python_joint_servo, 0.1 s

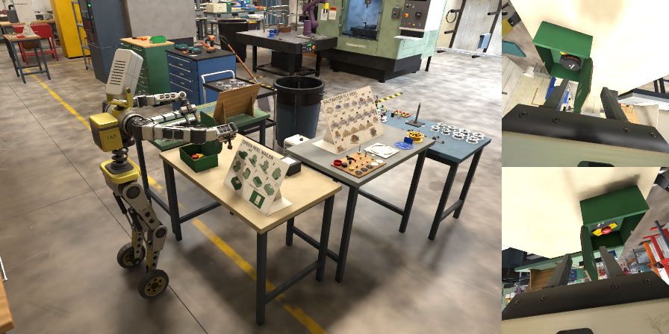R joints 87 51 -100 70 137 -62 -80, 546 -219 193, 10 70 -71, -99 13 -1, 52. L joints 78 34 -76 55 121 -79 -78, 574 151 215, -3 -70 -71, 100 -5 0, 60. Torso joints 462. Base. Camera -588 -1883 1120, 56 67 -48, 77 -64 0
right.servo_j([1.513, 0.882, -1.737, 1.222, 2.397, -1.088, -1.394])
right.gripper.move(0.052)
left.servo_j([1.361, 0.598, -1.322, 0.958, 2.111, -1.373, -1.365])
left.gripper.move(0.060)
torso.move(0.462)
base.move(0.000, 0.000, 0.000)

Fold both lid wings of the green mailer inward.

right.servo_j([1.534, 0.885, -1.771, 1.231, 2.417, -1.076, -1.400])
left.servo_j([1.326, 0.553, -1.331, 0.937, 2.101, -1.313, -1.371])
